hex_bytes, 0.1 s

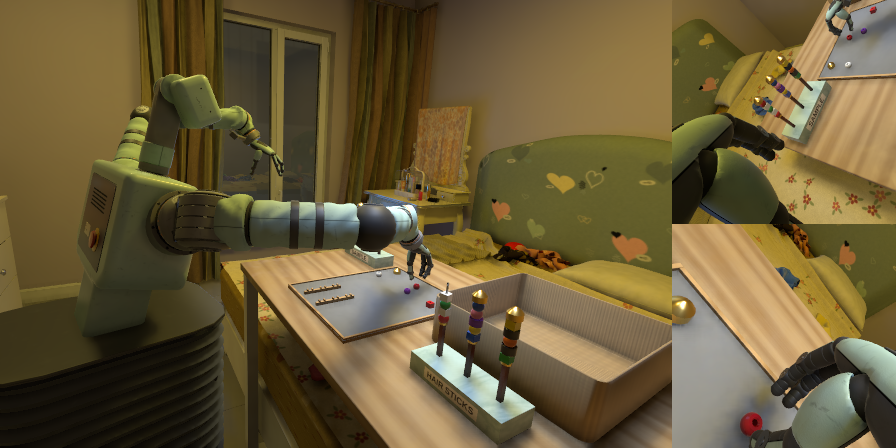R 257 378 984, 0 100 0, 83 0 56, 31, tips 12 18 104, 18 61 105, 3 61 105. L -239 132 1265, 0 100 0, -100 0 -4, 81, tips 13 10 103, 18 -89 104, 3 -90 105. Base. Camera 1209, 1 23 97, 100 -5 0

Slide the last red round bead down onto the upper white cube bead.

7FA8008318097E48019E4800800800800800800800800800800800800800800800000800800800800800800800800800800800800
